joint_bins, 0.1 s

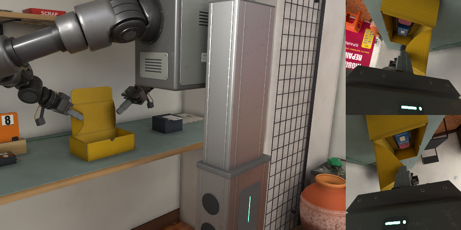R joints 62 33 -82 106 -39 1 60, 465 6 158, -2 82 -58, -100 -1 2, 0. L joints 54 57 -70 107 -46 19 46, 460 192 158, 1 -82 -57, 100 2 -1, 0. Torso joints 807. Base. Camera -597 725 415, 70 -68 -21, -69 -72 2

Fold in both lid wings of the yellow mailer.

128 132 128 131 128 129 127 1 129 132 126 128 129 131 126 0 128 128 128 128
